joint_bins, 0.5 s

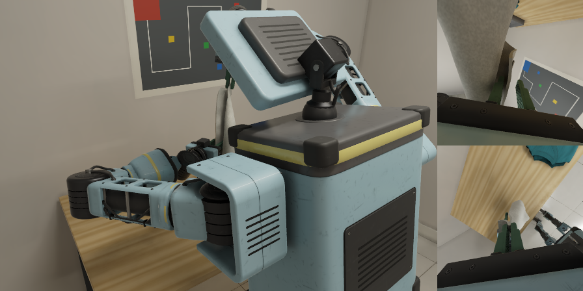R joints 138 20 -92 77 -66 102 106, 464 -94 562, 20 1 -98, -72 -68 -15, 6. L joints 92 36 -98 111 134 14 -53, 483 -54 354, 42 -91 -1, 91 42 0, 26. Torso joints 509. Base. Camera -377 532 779, 76 -52 -39, -57 -82 -2

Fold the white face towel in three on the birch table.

128 128 128 128 128 128 128 16 107 129 141 124 123 121 117 60 128 128 128 128
